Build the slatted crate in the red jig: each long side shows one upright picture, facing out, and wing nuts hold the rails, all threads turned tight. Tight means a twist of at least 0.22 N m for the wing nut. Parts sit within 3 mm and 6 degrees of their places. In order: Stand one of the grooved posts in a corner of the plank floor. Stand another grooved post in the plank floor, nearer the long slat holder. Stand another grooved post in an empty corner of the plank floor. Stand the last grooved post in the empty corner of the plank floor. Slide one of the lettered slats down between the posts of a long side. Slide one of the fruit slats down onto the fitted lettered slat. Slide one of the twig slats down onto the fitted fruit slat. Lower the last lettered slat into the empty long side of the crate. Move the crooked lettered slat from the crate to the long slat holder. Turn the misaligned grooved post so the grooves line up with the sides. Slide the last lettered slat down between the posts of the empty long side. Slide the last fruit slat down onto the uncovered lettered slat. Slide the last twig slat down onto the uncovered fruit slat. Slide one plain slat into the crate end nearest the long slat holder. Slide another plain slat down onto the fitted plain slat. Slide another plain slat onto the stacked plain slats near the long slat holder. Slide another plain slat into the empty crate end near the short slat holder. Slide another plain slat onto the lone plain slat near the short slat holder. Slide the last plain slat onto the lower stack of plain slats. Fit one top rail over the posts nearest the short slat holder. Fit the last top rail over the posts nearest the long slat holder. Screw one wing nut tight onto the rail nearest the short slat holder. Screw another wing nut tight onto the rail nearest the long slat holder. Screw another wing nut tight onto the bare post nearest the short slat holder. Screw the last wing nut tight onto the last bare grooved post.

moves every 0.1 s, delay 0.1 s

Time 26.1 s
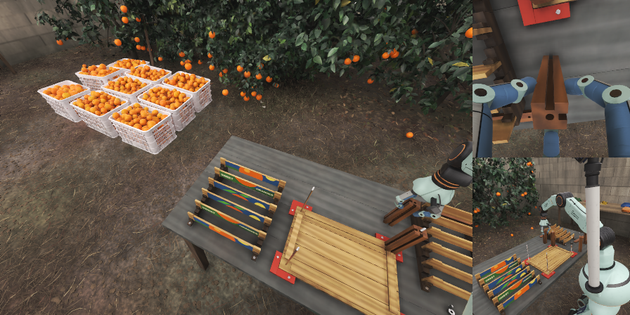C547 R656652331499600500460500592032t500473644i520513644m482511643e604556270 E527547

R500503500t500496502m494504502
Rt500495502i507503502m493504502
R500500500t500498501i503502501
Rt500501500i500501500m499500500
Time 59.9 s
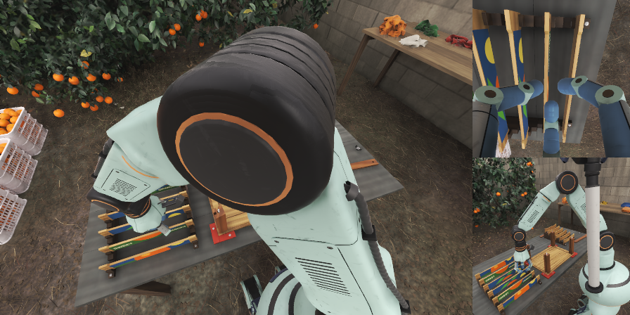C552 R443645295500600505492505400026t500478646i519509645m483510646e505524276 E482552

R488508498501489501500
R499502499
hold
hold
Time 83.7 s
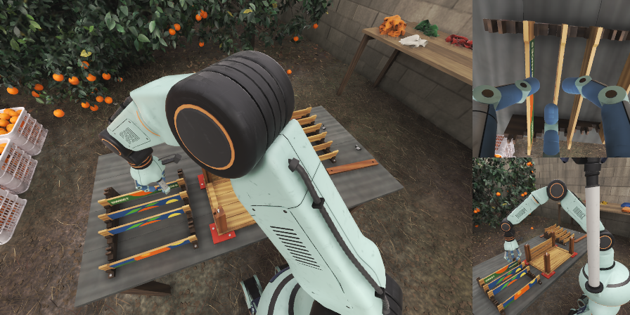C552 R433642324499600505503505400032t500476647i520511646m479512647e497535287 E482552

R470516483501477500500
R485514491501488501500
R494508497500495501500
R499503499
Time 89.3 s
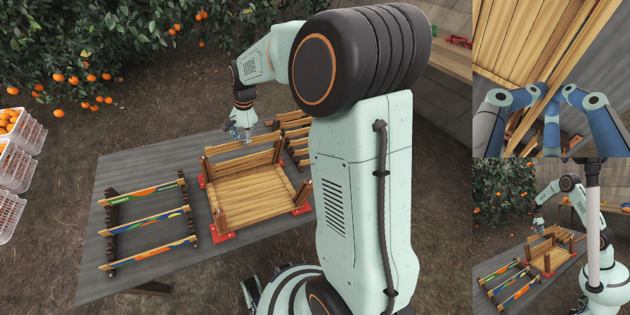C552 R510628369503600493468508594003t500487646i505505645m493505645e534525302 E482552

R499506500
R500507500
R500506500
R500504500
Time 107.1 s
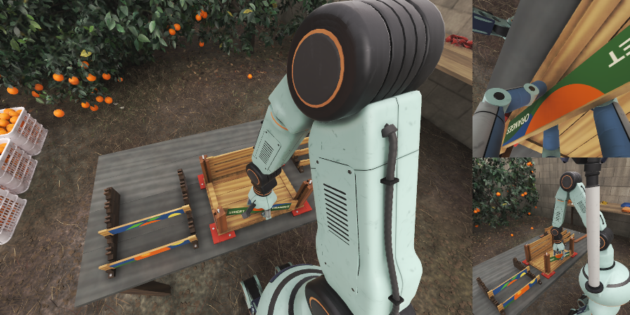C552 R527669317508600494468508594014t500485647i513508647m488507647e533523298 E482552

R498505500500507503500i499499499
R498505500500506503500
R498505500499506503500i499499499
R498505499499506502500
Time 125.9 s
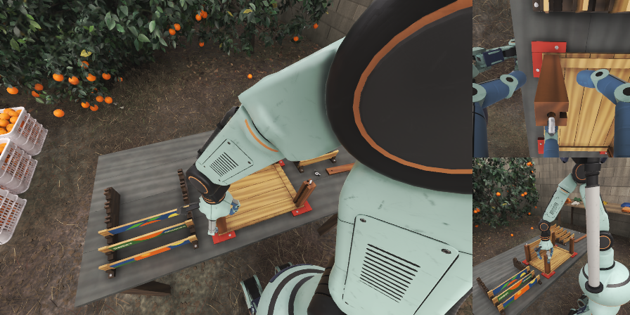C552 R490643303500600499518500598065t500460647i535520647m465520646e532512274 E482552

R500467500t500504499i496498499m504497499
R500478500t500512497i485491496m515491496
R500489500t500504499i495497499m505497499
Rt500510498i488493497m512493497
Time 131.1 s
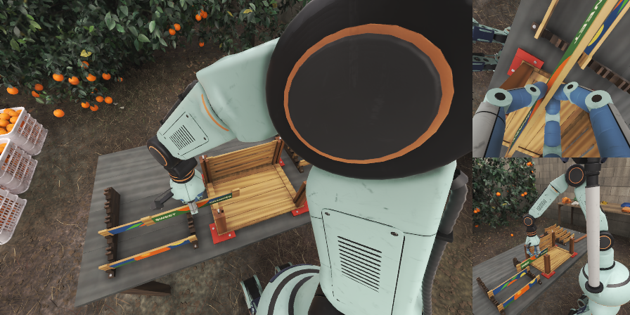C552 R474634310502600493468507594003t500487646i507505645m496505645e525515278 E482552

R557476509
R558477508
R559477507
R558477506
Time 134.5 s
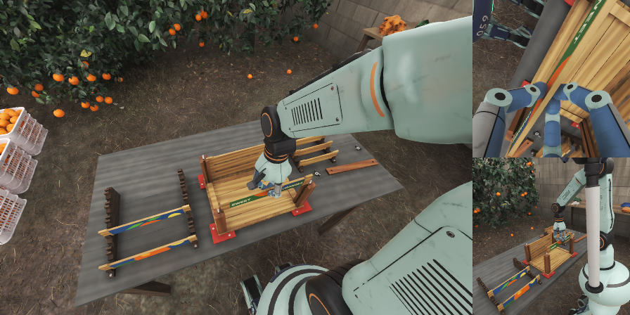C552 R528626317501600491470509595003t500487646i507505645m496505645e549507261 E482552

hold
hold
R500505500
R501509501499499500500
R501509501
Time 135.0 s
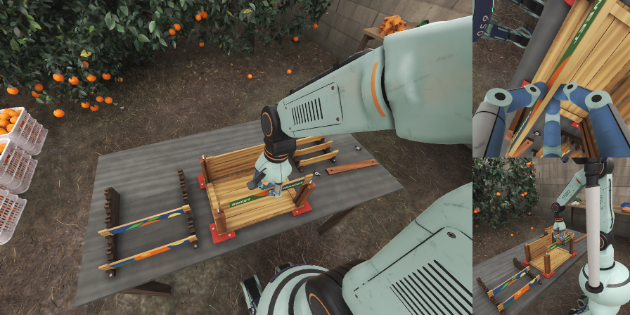C552 R528627317501600491470509595003t500487646i507505645m496505645e549507262 E482552

R500507500
R500507499
R500506500
R500504500
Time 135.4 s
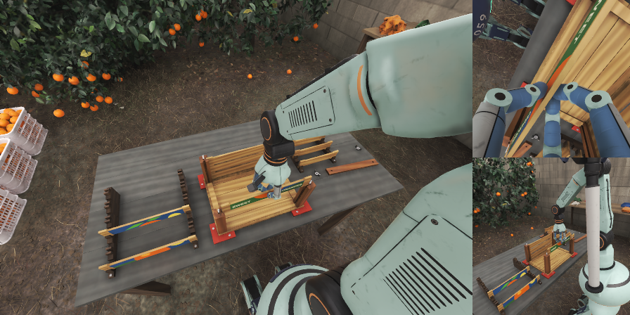C552 R528631317501600490469509595003t500487646i507505645m496505645e548507265 E482552

hold
R500500500500500501500
hold
R500500500
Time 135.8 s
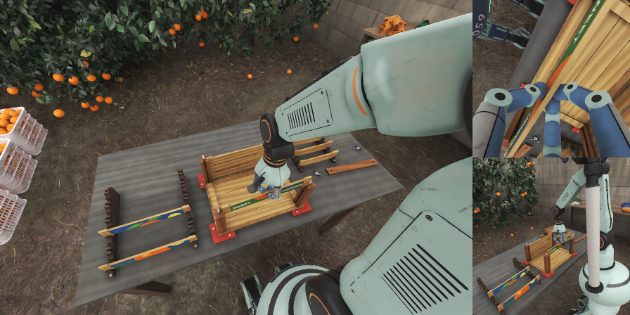C552 R528632318501600490469509595003t500487646i507505645m496505645e547507265 E482552

R500499500
R500495500
R500490500
R500488499
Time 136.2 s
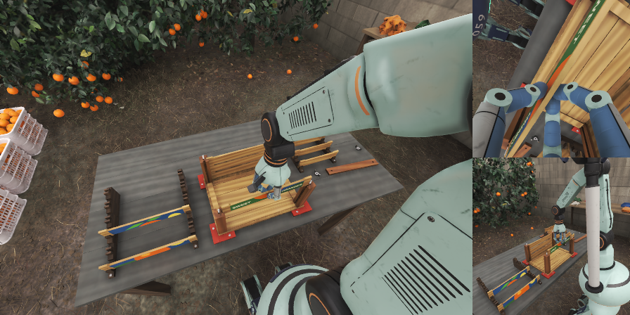C552 R528630317500600490469509595003t500487646i507505645m496505645e548507264 E482552

R500489500
R500493500
hold
hold
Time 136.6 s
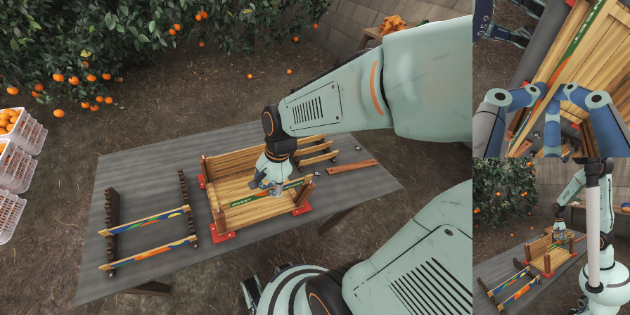C552 R528626317500600490469509595003t500487646i507505645m496505646e549507261 E482552

hold
R500505500
R500509500
R499509501
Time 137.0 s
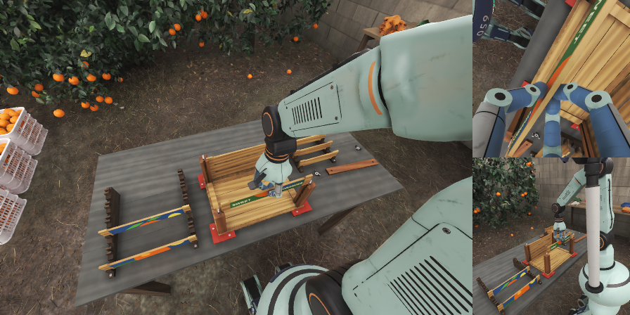C552 R528628317500600490469509595003t500487646i507505645m496505646e548507263 E482552

R500507500
R500507500
R500506500
R500504500
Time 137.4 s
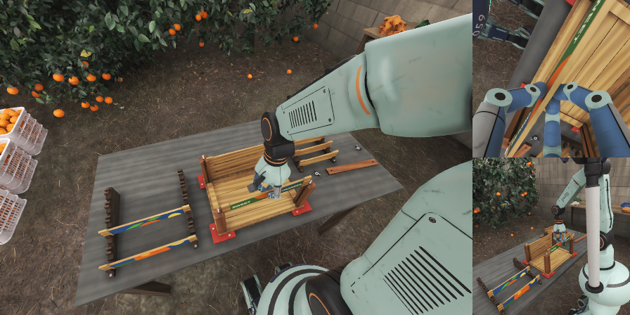C552 R528631318500600490469509595003t500487646i507505645m496505645e547507265 E482552

hold
hold
hold
R500494500
R500488500
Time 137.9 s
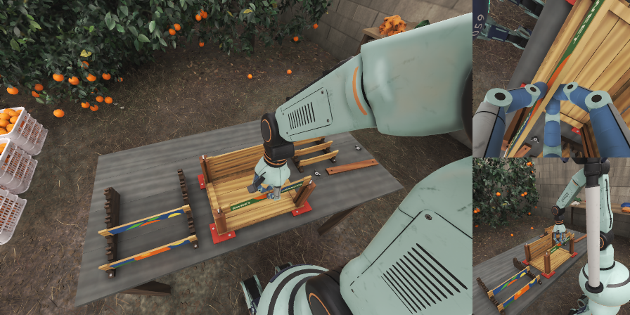C552 R528632318500600490469509595003t500487646i507505645m496505645e547508266 E482552

R500486499
R500488499
R500493500
hold
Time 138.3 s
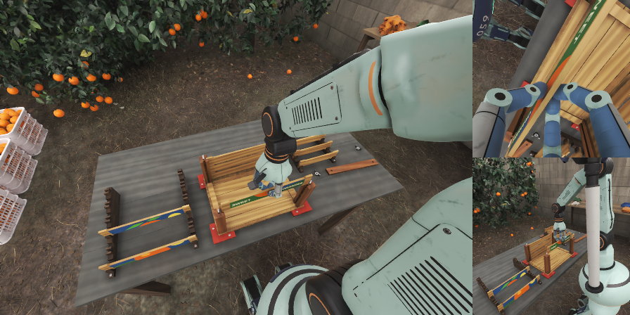C552 R528627317500600490469509595003t500487646i507505645m496505646e549507261 E482552

hold
hold
R500504500500501500500
R500509500
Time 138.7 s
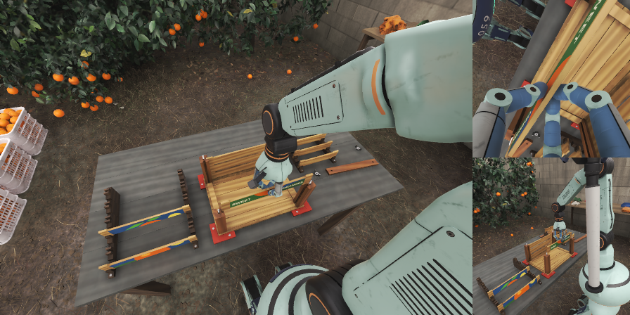C552 R528626317500600490469509595003t500487646i507505645m496505646e549507262 E482552

R500510500
R500508500
R500507500
R500506500
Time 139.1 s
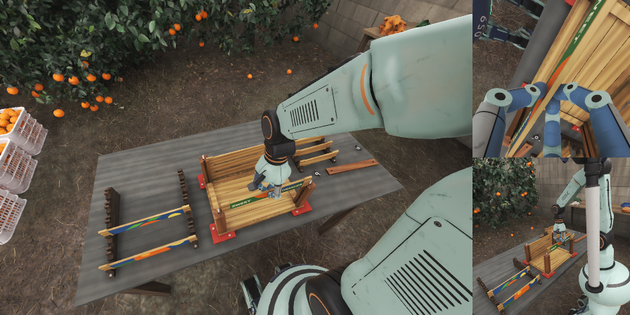C552 R528630317500600490470509595003t500487646i507505645m496505646e548507265 E482552

R500504500
hold
hold
hold
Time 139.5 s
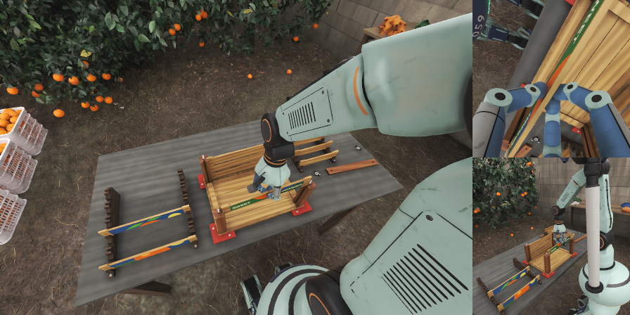C552 R528632317500600490470509595003t500487646i507505645m496505645e547507265 E482552

R500494500
R500489500
R500487499
R500489500
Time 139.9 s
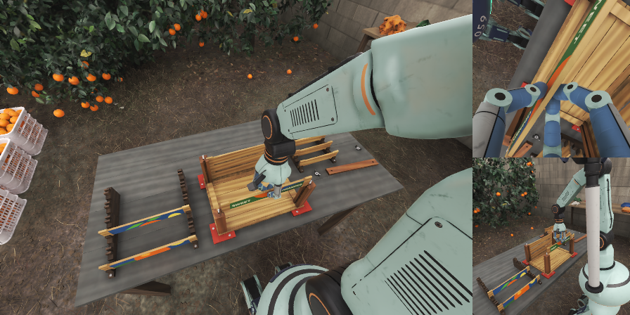C552 R528629317500600490470509595003t500487646i507505645m496505646e548507263 E482552

R500493500
hold
hold
hold
R501505499
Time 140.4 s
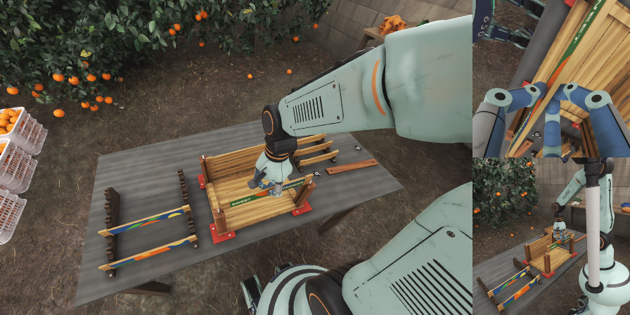C552 R528626317500600490470509595003t500487646i507505645m496505646e549507261 E482552

R501509499501501501500
hold
R500502499
R500502500
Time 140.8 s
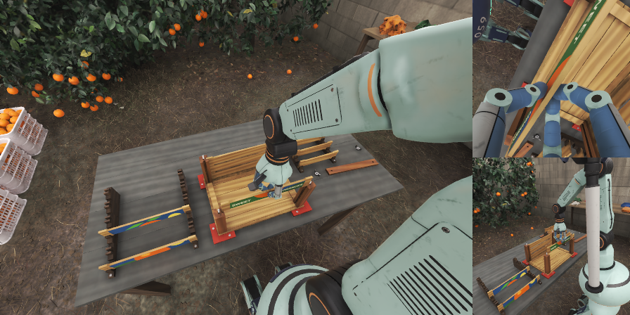C552 R528629317499600491471508595003t500487646i507505645m496505646e549507262 E482552

R500504500
R500505500
R500505500
R500504500
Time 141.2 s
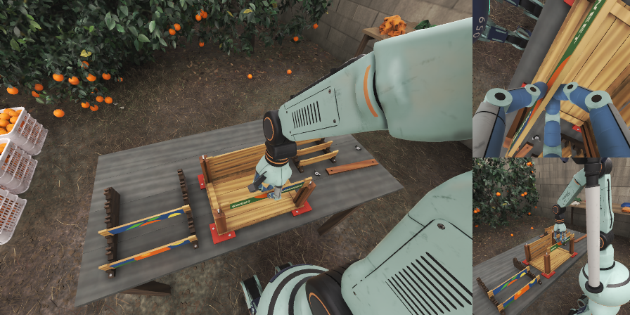C552 R528630317499600491471508595003t500487646i507505645m496505646e548507263 E482552

R500504500
hold
hold
hold
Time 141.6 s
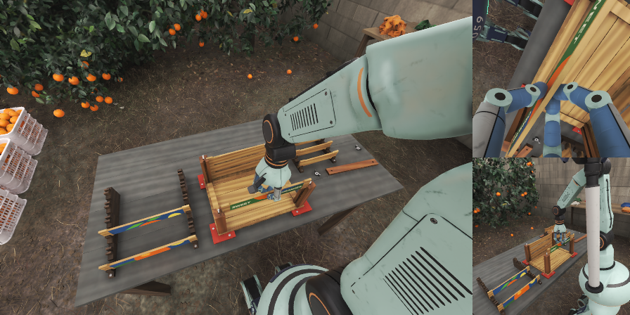C552 R528632317499600491471508595003t500487646i507505645m496505646e548507264 E482552

R500511500
R500524501
R500530501
R500531501500499500500
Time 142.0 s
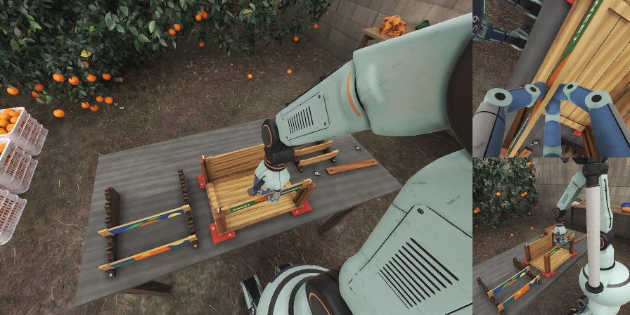C552 R528638317499600491471508595003t500487646i507505645m496505645e546509272 E482552

R501532501t500512494
R500533501
R500533500
R500532500
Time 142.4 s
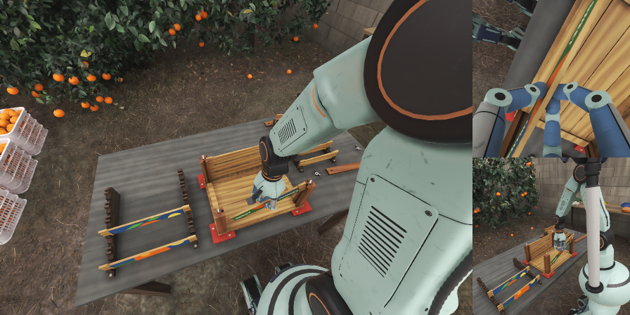C552 R528652317500600491470509595003t500487646i507505645m496504645e541514285 E482552

R500529500
R500526501
R501521501
R500514500
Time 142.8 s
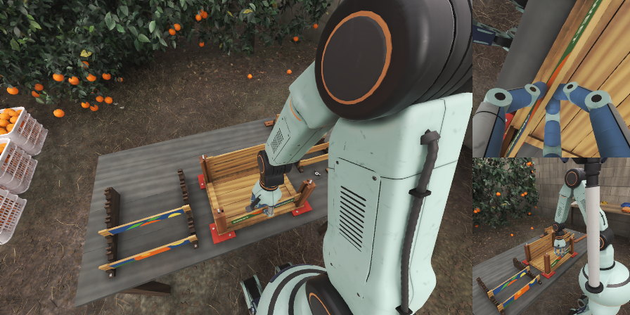C552 R528664317500600491470509595002t500487646i507504645m496504645e538521296 E482552

R500507499
R500502500
hold
hold
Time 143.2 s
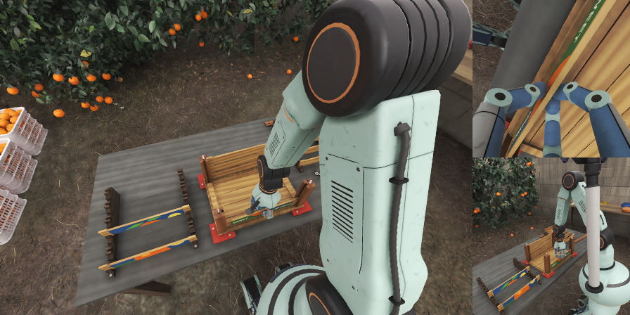C552 R528667317499600491470508595002t500487646i507504645m496504645e537522298 E482552

Rt500510496i490494494m510492493
Rt500503499i497498498m504497498
Rt500499500i501501500m499501500
Rt500497500i503502500m497502500
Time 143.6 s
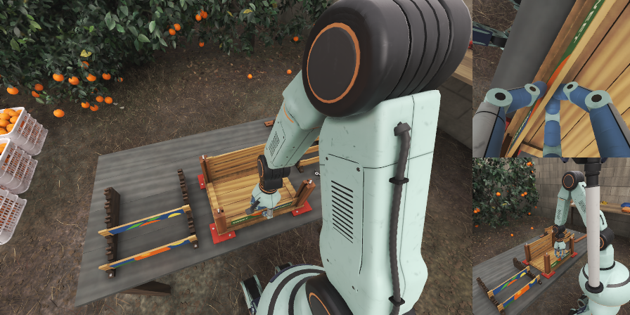C552 R528667318499600491470508595004t500486647i508505645m496505646e537522298 E482552

Rt500496500i503502500m496502500
hold
Ri502501500
Rt500501500i503501501m494502501
Ri503501501m494502501
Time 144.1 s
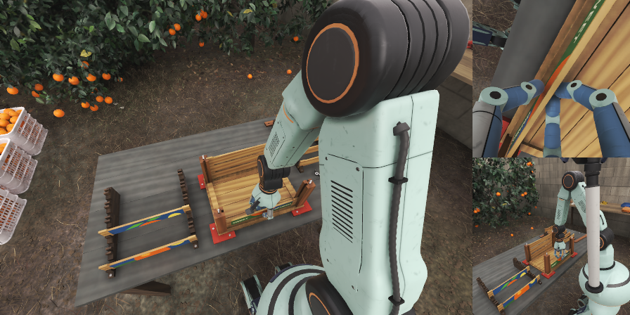C552 R528667317500600491470508595012t500482647i511507645m492507646e537522298 E482552

Ri503501501m494502500
Ri502501501m496501500
hold
hold
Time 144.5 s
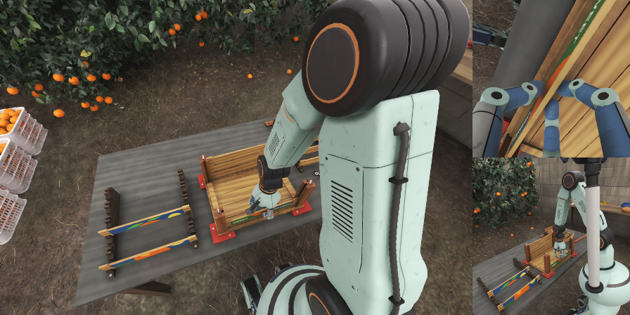C552 R528667317500600491470508595017t500483647i514508646m486509646e537522298 E482552

R500487500t500494499i505503500m495503500
R500472500t500493500i506504500m494503500
R500457499
R499448499500499499500
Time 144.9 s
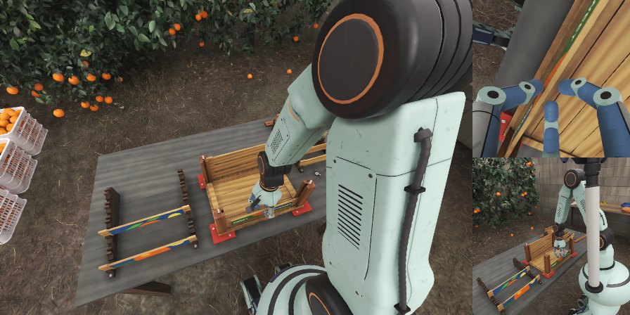C552 R528659317499600491470508595027t500478647i518511646m481511646e540515287 E482552

R495441499i502501500
R489441498
R474449495
R458461492
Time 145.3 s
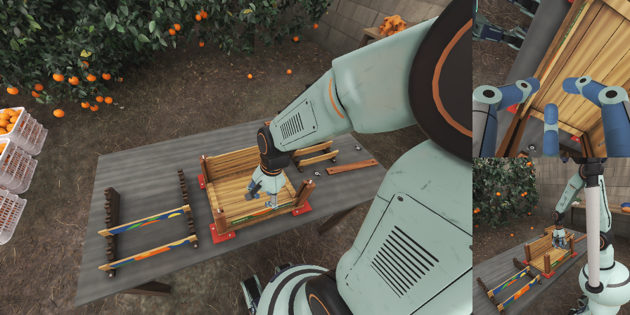C552 R525635317500600492469508595032t500476647i521512646m479512646e547508266 E482552

R444476490
R438490489500500500500
R436499488500500500500
R436503486
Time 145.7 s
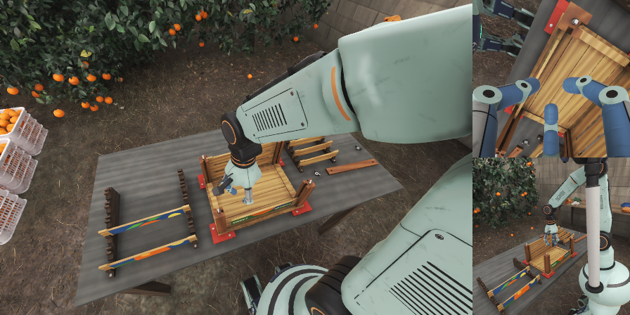C552 R505626313502600493469508595032t500476647i521512646m479512646e545508265 E482552

R436508484
R438512482
R440517480500499501500
R442522477
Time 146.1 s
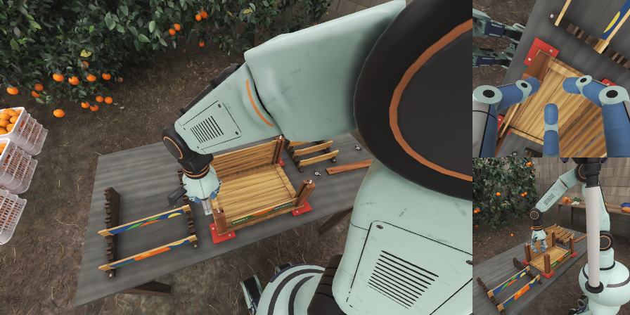C552 R479628306502600493469508595032t500476647i521512646m479512646e533511273 E482552

R445527475
R448531473
R451534472
R454535472500500500500
